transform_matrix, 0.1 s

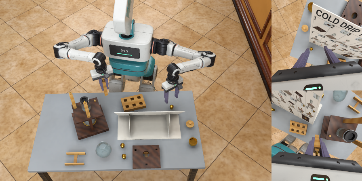R 405 -69 280, -1 1 -100, 54 -84 -1, 19. L 361 351 218, 4 4 -100, 70 -71 0, 67. Base. Camera 1436 384 1655, -60 -15 -79, -21 98 -2
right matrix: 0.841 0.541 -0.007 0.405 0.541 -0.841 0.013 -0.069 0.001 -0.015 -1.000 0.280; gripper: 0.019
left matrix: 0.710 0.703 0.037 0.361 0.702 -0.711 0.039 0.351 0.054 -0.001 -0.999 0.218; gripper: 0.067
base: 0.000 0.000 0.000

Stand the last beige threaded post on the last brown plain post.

right matrix: 0.834 0.551 -0.007 0.432 0.551 -0.834 0.013 -0.104 0.001 -0.014 -1.000 0.298; gripper: 0.000
left matrix: 0.710 0.703 0.037 0.361 0.702 -0.711 0.039 0.351 0.054 -0.002 -0.999 0.218
